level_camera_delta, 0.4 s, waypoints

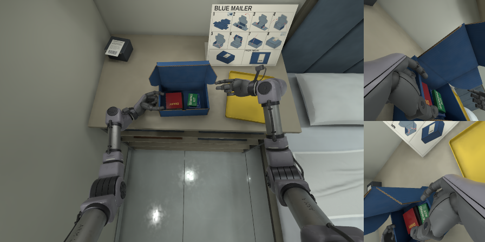R 166 611 408, -98 22 -1, 15 71 69, 39, tips 15 9 125, 24 82 126, 5 44 75, -11 40 66, -27 37 60. L -101 695 376, 100 7 4, 5 -11 -99, 40, tips 15 -9 124, 24 -84 126, 5 -43 74, -11 -40 66, -27 -37 59. Base. Head -9 69. Camera 1576, 0 93 36, 100 0 0

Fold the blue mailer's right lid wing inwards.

R501499502500500501501t500498500i501504500m500501499r500500500l500500500 L495498500499500500499t496501500i500496500m500500500r500500500l500499499 B500500500 E501500
